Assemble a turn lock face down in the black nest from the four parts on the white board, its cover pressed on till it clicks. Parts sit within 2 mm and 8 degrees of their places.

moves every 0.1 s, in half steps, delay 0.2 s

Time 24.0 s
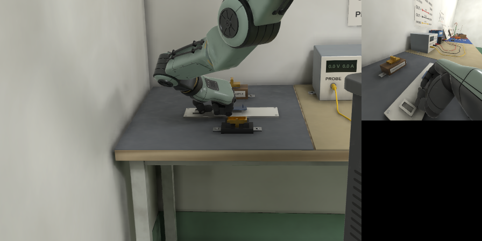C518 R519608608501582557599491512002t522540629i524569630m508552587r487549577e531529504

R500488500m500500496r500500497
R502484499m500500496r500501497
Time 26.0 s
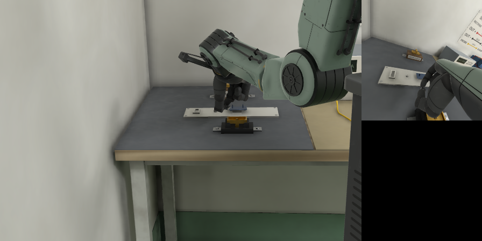C518 R526601588490597522552486585002t522540629i525569631m508553578r486550570e556549471

R509500476489468490500
R507500477489468490500
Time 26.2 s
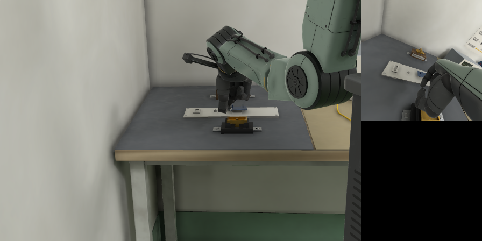C518 R527601586492598516540489591002t522540629i525569631m508553578r486550570e558550469

R508500479487470491500
R509502476487470491500
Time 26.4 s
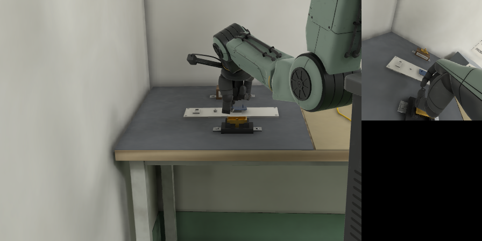C518 R528601583494599511528491596002t522540629i525569631m508553578r486550570e560550467

R508502474489472492500
R510500473493480494500
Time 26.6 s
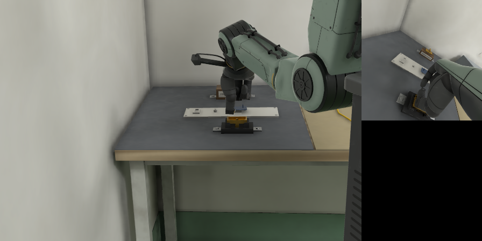C518 R529601580497600505516495599002t522540629i525569631m508553578r486550570e560551466

R509502476495490498500
R507506481
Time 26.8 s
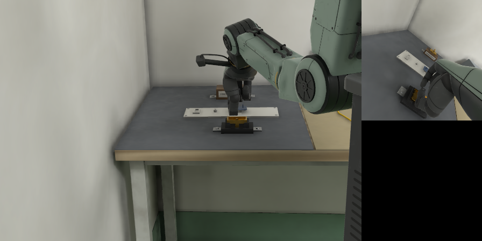C518 R530601576500600501505499600002t522540629i525569631m508553578r486550570e562551464

R504504489
R501500497500500500500
